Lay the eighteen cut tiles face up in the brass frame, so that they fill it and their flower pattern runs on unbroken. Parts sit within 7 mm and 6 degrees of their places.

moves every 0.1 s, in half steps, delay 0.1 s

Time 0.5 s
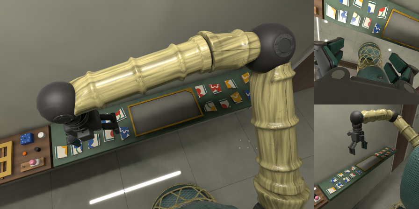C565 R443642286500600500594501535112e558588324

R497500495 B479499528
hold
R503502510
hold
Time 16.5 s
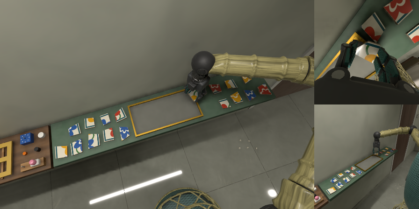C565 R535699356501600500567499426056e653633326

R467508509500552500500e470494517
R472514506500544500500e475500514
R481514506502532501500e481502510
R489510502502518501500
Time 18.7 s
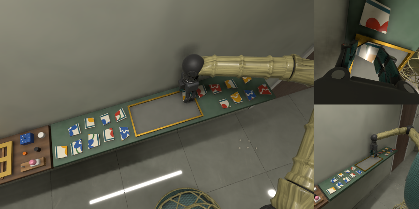C565 R528706359500600500530500405056e645633331

R498500499500500500504
R496494499
R489482496
R464472488502502501500
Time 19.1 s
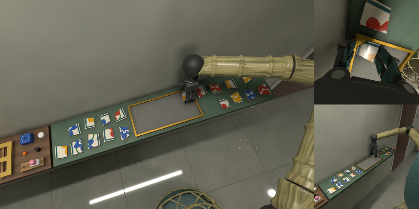C565 R528705359500600499530499405060e644632331

R429470478502504501500
R402472470500504500500
R387478466500506500500e400472533
R382486466500506500505e392476532
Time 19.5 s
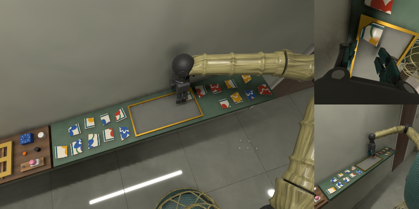C565 R512699354500600500528500404060e627625336

R382494466500506500500e389480528
R382500466500506500500e386484523
R381500464500506500497e389486518
R383500464499506502500e386488513
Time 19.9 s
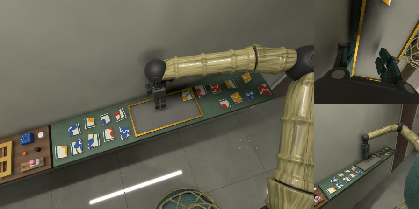C565 R490698348501600500524500403065e609622340

R382500466501506503500e386492508
R382500466501506503500
R380500466502506501500
R382500466502506501500
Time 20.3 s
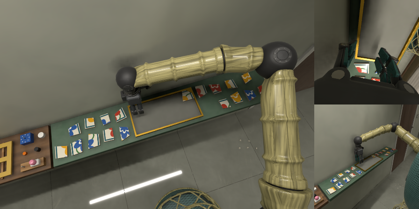C565 R461698339500600500519500402062e577619342

R382500466499506502500
R382500466499506502500
R382500466501506503500
R384502467501506503500
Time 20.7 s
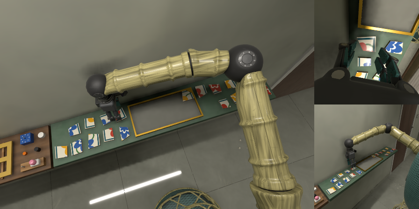C565 R439698333501600499515499401062e558620339

R388504468502506501500
R401508473502506501500
R420510478501504503500
R449508487
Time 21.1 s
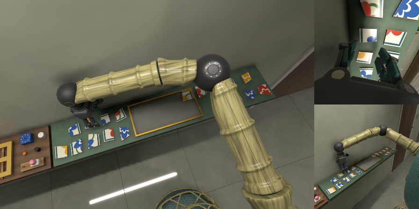C565 R413700325501600500510500401062e531623331

R474506495501502503500
R491504501
R497502501
hold
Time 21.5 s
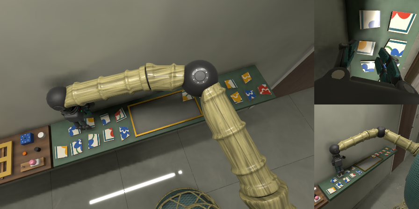C565 R408701323500600500509500400062e527624330

hold
R500510500
R500520500
R501526498
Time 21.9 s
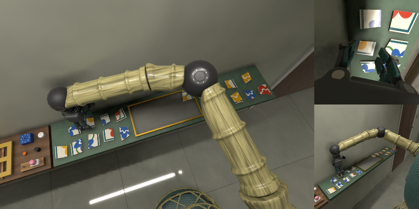C565 R408703323500600500509500400062e527625330

R501526498
R500522500
R500518500
R500512500
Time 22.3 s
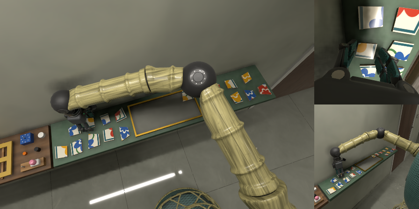C565 R408708323500600500509500400062e527627330

hold
hold
R500500500500500500487
hold
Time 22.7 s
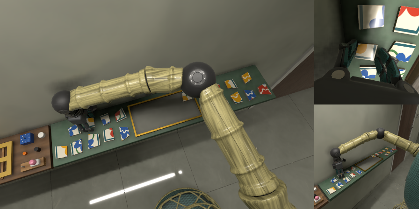C565 R408709323500600500509500400062e527627331

hold
hold
R500498500
R500492500500500500495
R501484498
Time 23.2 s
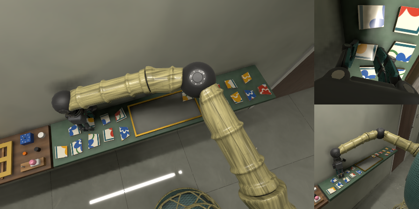C565 R408709323500600500509500400053e527627331

R501476498
R500474500
R500482500
hold
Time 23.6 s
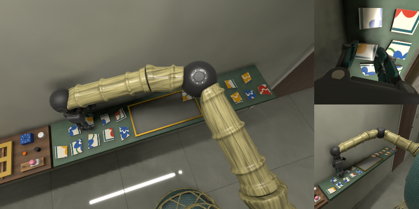C565 R408704323500600500509500400053e527625330

hold
hold
R506492500500496500500
R517486500500492500500
R545480504500484500500
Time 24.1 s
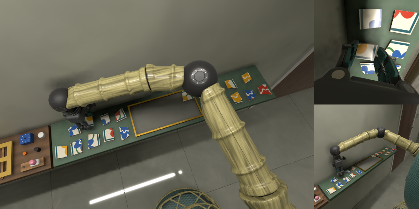C565 R409703324500600500511500401053e529624331

R576480507500474500500
R595482510498466499500
R603488509498462499500
R603496509499462497500
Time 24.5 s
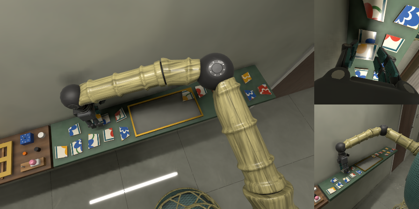C565 R425699325499600500531500405053e548621337

R605498510499462497500e601508527
R605498510499462497500
R605500510499462497500
R603500509499460497500
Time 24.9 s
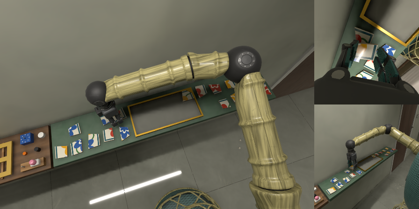C565 R445699327499600500554501416053e564622341

R603500509498460499500
R605500510498462499500
R605500510499462497500
R603498509501462498500
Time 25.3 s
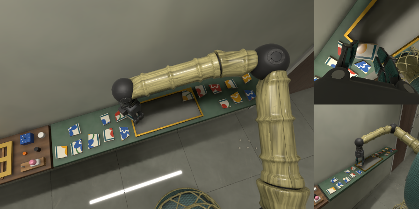C565 R470699330499600500578500437053e592624343

R603498509501462498500e607518494
R605500510499462497500e606526491
R605502510499460497500e604522484
R603500509499460497500e607520478
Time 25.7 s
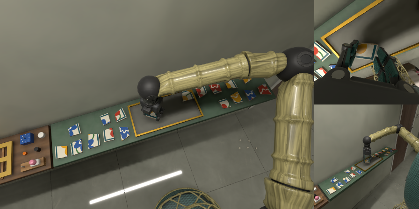C565 R493699332500600500592500462053e615629341

R603498509501462498500
R603500509499462497500
R603502509499462497500
R602506508498462499500
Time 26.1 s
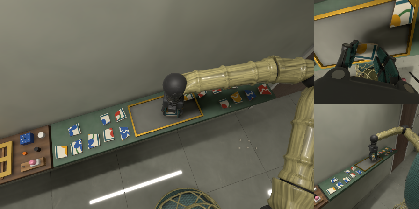C565 R515698334500600500599500490053e638633334

R597510509498464499500
R579514506501472498500
R557514507501478498500
R531512503
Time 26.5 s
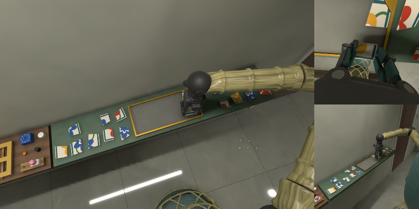C565 R532700336500600500599500511053e652638328

R515510501500494500500e513516494
hold
hold
hold
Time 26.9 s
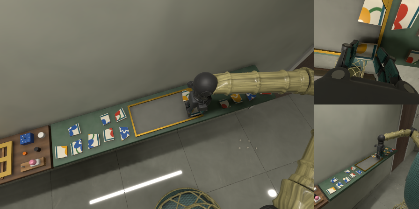C565 R537703336500600500598500518053e657641325

R500502500
R500508500
R500510500
R498510499
